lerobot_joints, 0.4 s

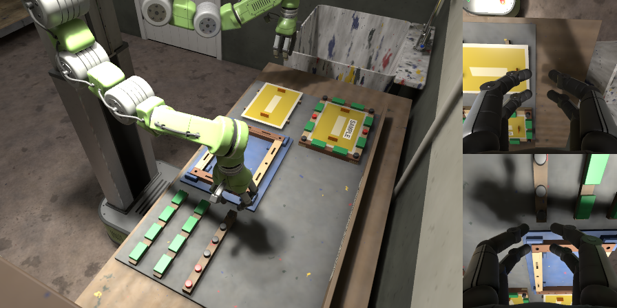R joints 10 8 55 41 139 134 -57, 567 -246 95, 1 14 -99, -100 0 -1, 31, tips 19 -23 147, 18 24 147, -18 23 146, -18 -23 147. L joints 30 -6 67 57 105 165 -15, 451 412 154, 0 0 -100, 0 100 0, 24, tips 18 20 146, 18 -20 147, -18 -20 147, -18 20 147. Torso joints 723. Base. Camera 793 -721 813, -31 62 -72, 89 45 0
{"right_j1.pos": 9.7, "right_j2.pos": 8.4, "right_j3.pos": 55.0, "right_j4.pos": 41.2, "right_j5.pos": 138.8, "right_j6.pos": 133.7, "right_j7.pos": -56.9, "right_grip.pos": 24, "right_thumb_x.pos": 18.7, "right_thumb_y.pos": -23.0, "right_thumb_z.pos": 146.6, "right_index_x.pos": 18.4, "right_index_y.pos": 23.7, "right_index_z.pos": 147.1, "right_middle_x.pos": -18.4, "right_middle_y.pos": 23.2, "right_middle_z.pos": 146.4, "right_ring_x.pos": -18.4, "right_ring_y.pos": -23.1, "right_ring_z.pos": 146.5, "left_j1.pos": 29.8, "left_j2.pos": -6.4, "left_j3.pos": 67.3, "left_j4.pos": 57.4, "left_j5.pos": 104.7, "left_j6.pos": 164.9, "left_j7.pos": -15.2, "left_grip.pos": 19, "left_thumb_x.pos": 18.4, "left_thumb_y.pos": 19.9, "left_thumb_z.pos": 146.5, "left_index_x.pos": 18.4, "left_index_y.pos": -20.0, "left_index_z.pos": 146.8, "left_middle_x.pos": -18.4, "left_middle_y.pos": -20.0, "left_middle_z.pos": 146.8, "left_ring_x.pos": -18.4, "left_ring_y.pos": 20.1, "left_ring_z.pos": 146.9, "t1.pos": 722.6, "forward.pos": 0.0, "left.pos": 0.0, "turn_left.pos": 0.0}

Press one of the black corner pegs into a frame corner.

{"right_j1.pos": 9.8, "right_j2.pos": 8.0, "right_j3.pos": 55.4, "right_j4.pos": 41.4, "right_j5.pos": 138.7, "right_j6.pos": 133.9, "right_j7.pos": -57.1, "right_grip.pos": 24, "right_thumb_x.pos": 18.7, "right_thumb_y.pos": -22.2, "right_thumb_z.pos": 146.5, "right_index_x.pos": 18.4, "right_index_y.pos": 23.7, "right_index_z.pos": 147.0, "right_middle_x.pos": -18.4, "right_middle_y.pos": 22.4, "right_middle_z.pos": 146.3, "right_ring_x.pos": -18.4, "right_ring_y.pos": -23.2, "right_ring_z.pos": 146.5, "left_j1.pos": 29.8, "left_j2.pos": -6.8, "left_j3.pos": 67.7, "left_j4.pos": 57.4, "left_j5.pos": 104.6, "left_j6.pos": 165.0, "left_j7.pos": -15.3, "left_grip.pos": 19, "left_thumb_x.pos": 18.4, "left_thumb_y.pos": 19.9, "left_thumb_z.pos": 147.2, "left_index_x.pos": 18.4, "left_index_y.pos": -20.3, "left_index_z.pos": 147.0, "left_middle_x.pos": -18.4, "left_middle_y.pos": -20.3, "left_middle_z.pos": 147.0, "left_ring_x.pos": -18.4, "left_ring_y.pos": 20.0, "left_ring_z.pos": 147.0, "t1.pos": 722.6, "forward.pos": -7.4, "left.pos": -0.8, "turn_left.pos": 0.0}
